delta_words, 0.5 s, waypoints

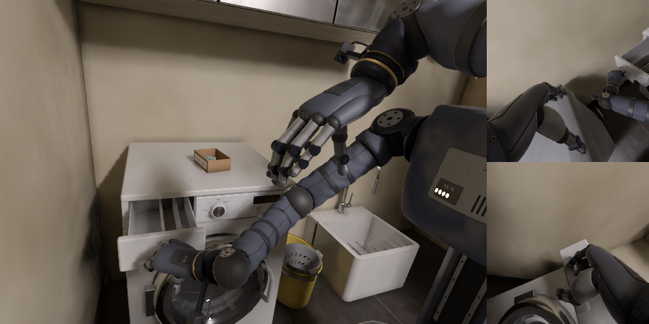R -151 480 491, -33 80 49, -90 -43 10, 27, tips 15 17 124, 15 76 126, 7 43 74, -10 40 66, -21 39 59. L 110 128 348, 0 100 0, 94 0 34, 96, tips 15 12 123, 21 -106 124, 4 -106 125, -13 -107 122, -28 -104 102. Camera 1230, 3 34 94, 100 -9 0

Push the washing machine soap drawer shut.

R left 38 away 104 tipaway 0 open 1t500500500i499502500m500500499r500500500l500500500 L right 0
